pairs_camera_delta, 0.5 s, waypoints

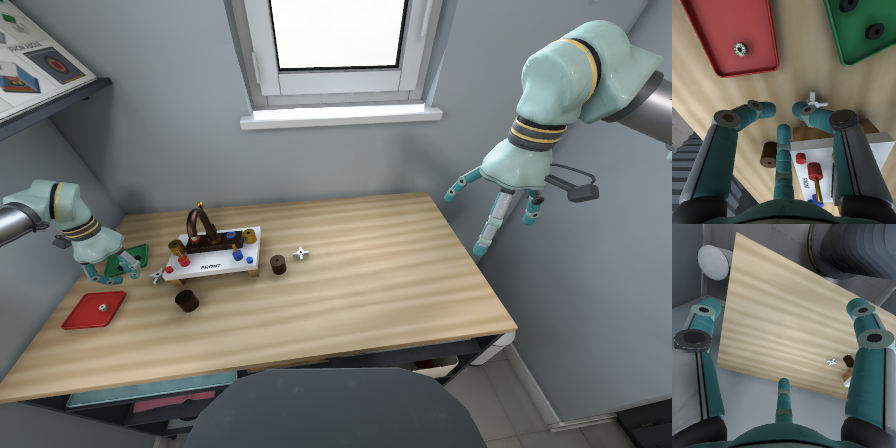R 277 -9 453, 0 73 69, -100 1 -1, 142, tips 0 -82 147, 71 41 147, -71 41 147. L -558 133 648, 3 76 65, -45 -57 69, 23, tips 0 20 147, 17 -10 146, -17 -10 147. Base. Camera 627, 0 -72 -69

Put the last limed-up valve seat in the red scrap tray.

R: position x=+0 y=+0 z=+0 rotation rx=+0.0 ry=-0.1 rz=+0.1 | L: position x=+109 y=-95 z=+32 rotation rx=-0.1 ry=-36.0 rz=-34.2 grip=-1 thumb thumb_x=+0 thumb_y=+0 thumb_z=+0 index index_x=+0 index_y=+0 index_z=+0 middle middle_x=+0 middle_y=+0 middle_z=+0 | base forward=+0 left=+1 turn_left=+0.0
